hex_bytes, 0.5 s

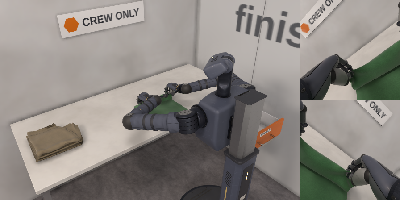R 91 999 1758, -31 85 42, -51 -52 68, 0, tips 18 46 121, 22 59 126, 4 54 124, -12 49 122, -27 51 109. L -92 999 1638, -29 86 43, 47 52 -71, 0, tips 19 -48 120, 21 -62 127, 3 -52 124, -13 -50 122, -28 -52 109. Base. Camera 1877, -2 51 86, 100 4 0

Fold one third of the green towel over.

8076D58B06A97FC7F8FFF8008008008008008008007F17F88008008008008008008019268B694B802805FFF800800800800800800800800800800800800800800800800800800
